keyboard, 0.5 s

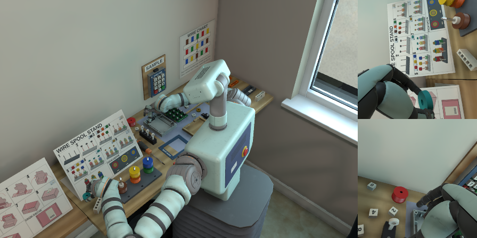R -169 1315 1458, -30 95 -11, -34 0 94, 43, tips 12 1 105, 12 77 106, 5 37 62. L -360 1208 885, -60 80 -9, 15 0 -99, 17, tips 12 -18 105, 13 -60 105, 6 -37 56. Base. Camera 1441, 0 67 74, 100 0 0

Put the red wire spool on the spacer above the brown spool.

R> a76 f24 w75 e16 x1 L> x15
